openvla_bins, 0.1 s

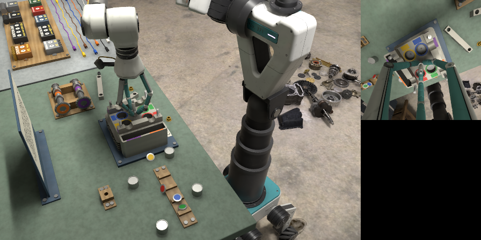R -143 -28 1031, 0 74 67, 52 -57 63, 10, tips 0 -11 198, 11 5 199, -10 6 199. Camera 777, 0 -74 -68

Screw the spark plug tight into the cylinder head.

128 128 128 128 161 159 22 128 128 128 128 128 128 128 128 128
